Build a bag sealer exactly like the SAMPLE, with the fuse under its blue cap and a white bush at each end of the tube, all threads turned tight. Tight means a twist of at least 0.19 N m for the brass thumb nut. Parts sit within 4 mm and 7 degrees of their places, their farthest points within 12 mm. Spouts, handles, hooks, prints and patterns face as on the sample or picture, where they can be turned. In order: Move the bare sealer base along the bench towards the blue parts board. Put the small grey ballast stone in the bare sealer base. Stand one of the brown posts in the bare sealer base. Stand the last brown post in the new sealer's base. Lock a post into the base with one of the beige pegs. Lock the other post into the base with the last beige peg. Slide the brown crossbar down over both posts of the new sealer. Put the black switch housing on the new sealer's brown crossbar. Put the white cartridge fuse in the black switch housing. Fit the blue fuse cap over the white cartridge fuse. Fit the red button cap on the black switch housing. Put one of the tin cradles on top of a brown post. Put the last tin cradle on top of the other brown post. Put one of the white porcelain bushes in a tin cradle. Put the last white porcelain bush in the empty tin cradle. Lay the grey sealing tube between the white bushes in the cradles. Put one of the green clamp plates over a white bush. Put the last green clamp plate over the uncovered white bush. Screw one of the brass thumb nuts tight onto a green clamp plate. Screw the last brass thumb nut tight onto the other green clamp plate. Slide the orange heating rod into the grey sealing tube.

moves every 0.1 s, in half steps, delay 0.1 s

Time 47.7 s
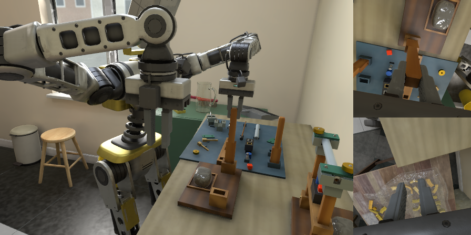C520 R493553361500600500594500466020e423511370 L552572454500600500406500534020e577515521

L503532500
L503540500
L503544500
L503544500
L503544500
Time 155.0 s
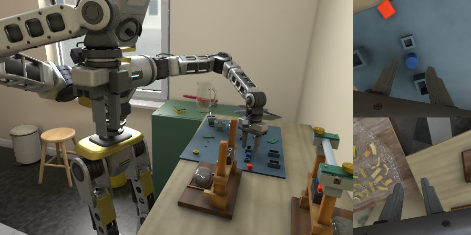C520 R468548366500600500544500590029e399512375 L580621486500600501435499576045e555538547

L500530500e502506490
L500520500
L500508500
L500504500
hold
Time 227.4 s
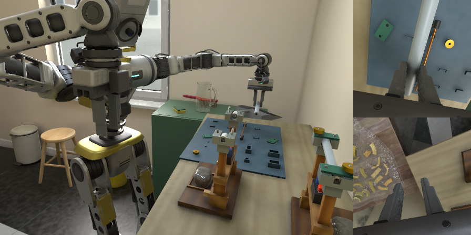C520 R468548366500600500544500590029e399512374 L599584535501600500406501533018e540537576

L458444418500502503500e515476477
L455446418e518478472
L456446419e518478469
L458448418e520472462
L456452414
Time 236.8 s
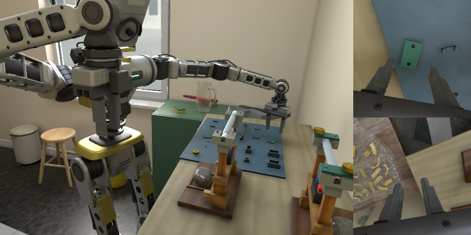C520 R468548366500600500544500590029e398512374 L621615529500600501429499571056e554546550

hold
hold
hold
L502512499
L503526497
L503536497498500501500
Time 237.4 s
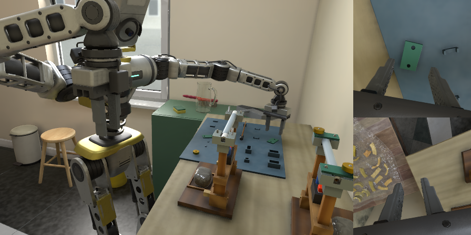C520 R468548366500600500544500590029e399512374 L621617529500600501429500570056e554547550

L503538497
L502536499
L500530500499500498500
L500522500
L500512500
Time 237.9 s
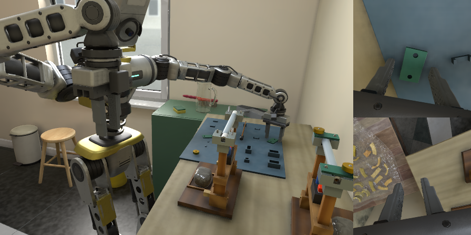C520 R468548366500600500544500590029e399512374 L622627529500600500429500570056e554552546

hold
hold
L500500500500500500460
L500500500500500500460
L500500500500500500460
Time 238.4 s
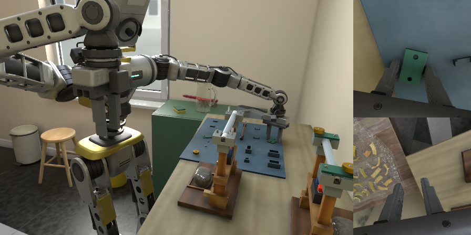C520 R468548366500600500544500590029e399512374 L622628528500600500429500571032e554553545

hold
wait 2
L500482500
L500462500
L499454498
L497454497
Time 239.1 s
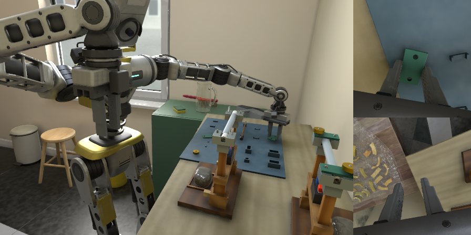C520 R468548366500600500544500590029e399512374 L622622528500600500429501571032e554550547

L492458481501504502500e499470508
L483462462500510500500
L474460438500516500500
L467458423500518500500
L462456412500520500500
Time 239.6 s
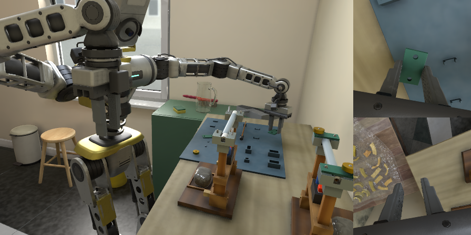C520 R468548366500600500544500590029e399512374 L617611518500600500436500577032e554543550

L460456408498522501500
L460456406498522501500
L461456407501520502500
L461456407501522502500
L460456406500522500500
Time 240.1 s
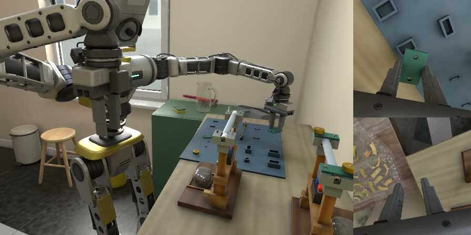C520 R468548366500600500544500590029e399512374 L607599492500600500452500588032e555538544

L460456406500522500500
L460456408498522501500
L458456410498522501500e499476443
L454456411500522500500e497472437
L446456414500522500500
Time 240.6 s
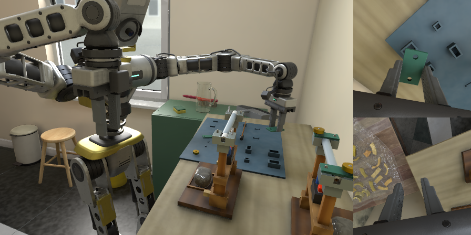C520 R468548366500600500544500590029e399512374 L594585464500600500474500597032e556531526

L442456418500522500500
L436456423500522500500
L431456427500520500500
L428456430498520501500
L426456434498522501500
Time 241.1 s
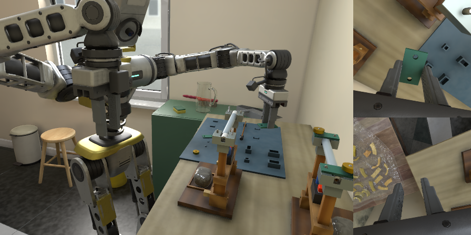C520 R468548366500600500544500590029e399512374 L578574445500600500493500600032e554527514

L426456434500522500500
L425456432500522500500
L425456432500522500500
L427456431500522500500
L427456431500522500500
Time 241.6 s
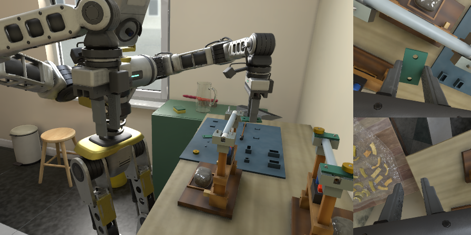C520 R468548366500600500544500590029e399512374 L555561424500600500516500599032e545519494

L426458434500522500500
L430466438500520500500
L438476445498518501500
L457498458498512501500
L474518475500508500500
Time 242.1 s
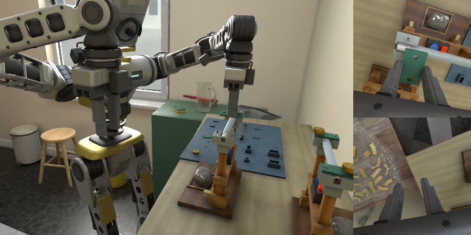C520 R468548366500600500544500590029e399512374 L538553409500600500532500595032e533516480

L488532489
L497532497
L500522500
hold
L501500502
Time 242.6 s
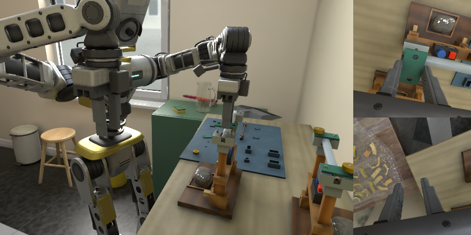C520 R468548366500600500544500590029e399512374 L536560407500600500535500594032e531519477

hold
hold
hold
L500506503
L497512505
L498516504
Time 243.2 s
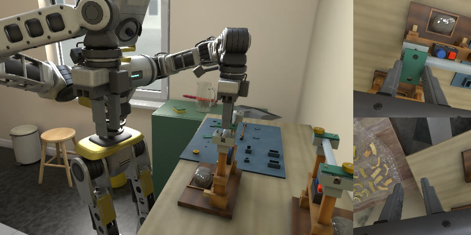C520 R468548366500600500544500590029e399512374 L536561408500600500535500594032e532519478

L500516500
L500514500
L500514500
L500514500
L500512500
